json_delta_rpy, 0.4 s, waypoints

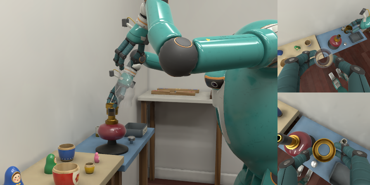R 565 -199 173, 44 21 -87, 44 -90 1, 51, tips 0 -34 145, 12 34 147, -12 34 147. L 460 116 371, 45 -29 -84, -54 -84 1, 34, tips 0 26 145, 12 -24 146, -12 -26 147. Base. Camera 286 1242 441, 11 -98 -15, -99 -11 0

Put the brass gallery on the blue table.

{"right": {"position": {"x": 2.5, "y": -17.4, "z": -89.8}, "rotation": {"roll": -0.1, "pitch": -0.1, "yaw": -0.1}, "grip": 0.29, "thumb": {"thumb_x": 0.0, "thumb_y": 10.6, "thumb_z": -2.1}, "index": {"index_x": 0.0, "index_y": -8.3, "index_z": -1.9}, "middle": {"middle_x": 0.0, "middle_y": -8.9, "middle_z": -1.2}}, "left": {"position": {"x": -0.2, "y": 0.1, "z": 0.8}, "grip": 0.16, "thumb": {"thumb_x": 0.0, "thumb_y": -19.2, "thumb_z": -6.1}, "index": {"index_x": 0.0, "index_y": 14.7, "index_z": -4.7}, "middle": {"middle_x": 0.0, "middle_y": 15.8, "middle_z": -4.6}}, "base": {"forward": 0.0, "left": -0.1, "turn_left": 0.0}}
